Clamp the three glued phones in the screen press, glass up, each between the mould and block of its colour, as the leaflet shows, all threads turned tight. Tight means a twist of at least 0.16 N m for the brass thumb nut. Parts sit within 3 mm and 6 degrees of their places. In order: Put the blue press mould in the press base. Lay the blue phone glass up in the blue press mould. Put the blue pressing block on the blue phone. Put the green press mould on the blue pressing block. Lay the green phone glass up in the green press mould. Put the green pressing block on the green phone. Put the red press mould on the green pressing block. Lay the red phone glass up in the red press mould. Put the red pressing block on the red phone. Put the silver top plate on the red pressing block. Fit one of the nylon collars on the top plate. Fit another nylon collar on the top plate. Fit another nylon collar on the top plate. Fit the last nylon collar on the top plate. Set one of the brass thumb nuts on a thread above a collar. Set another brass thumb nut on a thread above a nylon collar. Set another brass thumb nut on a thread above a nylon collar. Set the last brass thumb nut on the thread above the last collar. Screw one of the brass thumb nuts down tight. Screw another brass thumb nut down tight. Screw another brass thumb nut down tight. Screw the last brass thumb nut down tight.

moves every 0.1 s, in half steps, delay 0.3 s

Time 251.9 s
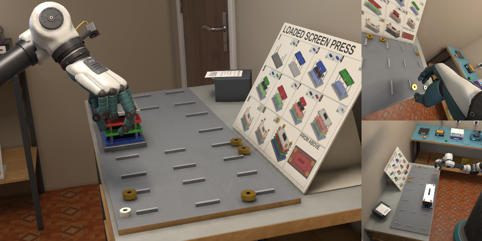C518 R461580483500600501588501452033t515523624i524571626m507571625r490540566l478539559e371563466

R508570443498522499500
R503584475
R499576497
R497552503
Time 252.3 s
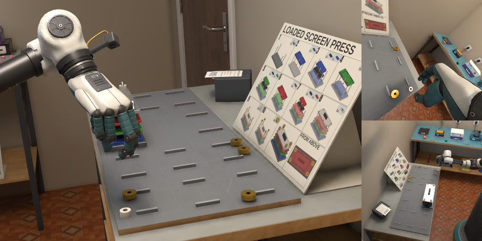C518 R465584462500600501573501431033t515523624i524571626m507571625r490540566l478539559e373557455

R497526501
R497508501
hold
hold
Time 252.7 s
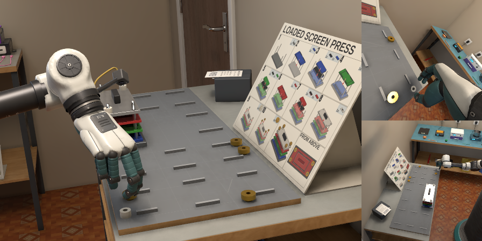C518 R466600458500600500569500428033t515523624i524571626m507571625r490540566l478539559e370561457

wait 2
R499500502500504500500
R499504502500510500500
R499510502500518500500
R498516499500522500500
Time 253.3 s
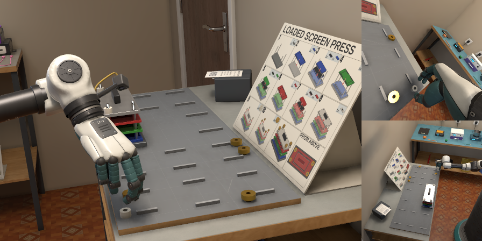C518 R466601458500600500569500428033t515523624i524571626m507571625r490540566l478539559e369561457

R498522499500520500500
R498524499500514500500
R499522502
R497518501
